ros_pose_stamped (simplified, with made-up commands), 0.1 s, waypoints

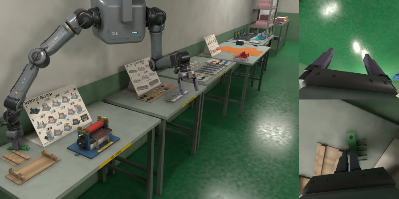R 94 -711 25, -1 -3 -100, -86 51 0, 11. L 419 278 331, 35 8 -93, 2 100 9, 94. Base. Camera 1656 -689 908, -81 45 -38, 48 88 2
right_pose: {position: {x: 0.0943, y: -0.7114, z: 0.0254}, orientation: {x: 0.496, y: -0.868, z: 0.010, w: 0.014}}
right_gripper: {position: 0.0114}
left_pose: {position: {x: 0.4190, y: 0.2779, z: 0.3313}, orientation: {x: 0.017, y: 0.983, z: 0.045, w: 0.175}}
left_gripper: {position: 0.0940}
base: {forward: 0.0000, left: 0.0000, turn_left: 0.000}

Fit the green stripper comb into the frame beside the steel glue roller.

right_pose: {position: {x: 0.0833, y: -0.7045, z: 0.0182}, orientation: {x: 0.494, y: -0.869, z: -0.003, w: 0.022}}
right_gripper: {position: 0.0100}
left_pose: {position: {x: 0.4172, y: 0.2792, z: 0.3320}, orientation: {x: 0.017, y: 0.984, z: 0.045, w: 0.174}}
base: {forward: -0.0004, left: 0.0004, turn_left: -0.001}
